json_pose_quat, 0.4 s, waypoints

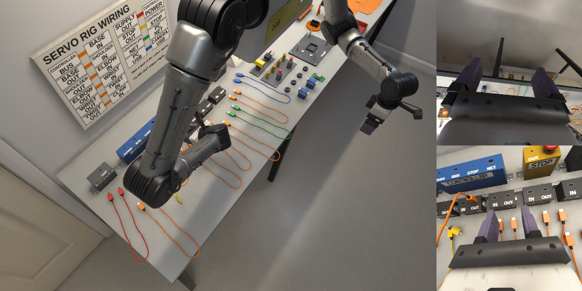R -109 -206 871, -80 -1 -60, -1 100 0, 44. L 402 197 944, 0 0 -100, 0 -100 0, 94. Base. Camera 339 -601 1760, -32 40 -86, 79 61 0
{"right": {"position": [-0.109, -0.206, 0.871], "rotation": [0.449, 0.004, -0.893, 0.003], "gripper": 0.044}, "left": {"position": [0.402, 0.197, 0.944], "rotation": [0.000, 1.000, 0.000, 0.000], "gripper": 0.094}, "base": [0.000, 0.000, 0.000]}

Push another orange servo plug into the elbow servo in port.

{"right": {"position": [-0.102, -0.207, 0.805], "rotation": [0.530, 0.004, -0.848, 0.003], "gripper": 0.025}, "left": {"position": [0.403, 0.198, 0.944]}}
